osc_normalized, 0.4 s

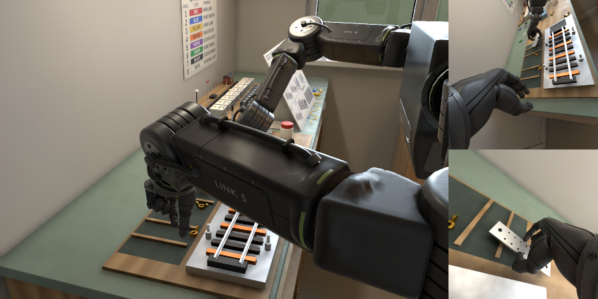R 536 -109 28, 2 8 -100, 97 -24 0, 15, tips 14 20 91, 15 58 92, 6 36 54, -9 34 48, -18 34 44. L 454 302 172, 0 0 -100, -58 82 1, 16, tips 13 -25 105, 20 -53 105, 5 -53 105, -9 -34 55, -18 -33 50. Base. Camera 248 750 514, 27 -87 -41, -96 -30 0

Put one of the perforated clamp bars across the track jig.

[-0.180, 0.127, 0.259, -0.037, -0.035, 0.614, 0.99, 0.000, 0.000, 0.000, 0.000, 0.000, 0.000, 0.000, 0.006, -0.003, -0.002, 0.003, -0.006, -0.001, 0.006, -0.006, -0.002, 0.001, 0.000, 0.000, 0.000, 0.000, 0.61, 0.000, 0.000, 0.000, 0.000, 0.000, 0.000, 0.000, 0.000, 0.000, 0.000, 0.000, 0.000, 0.000, 0.000, 0.000, 0.000, 0.000, 0.000]
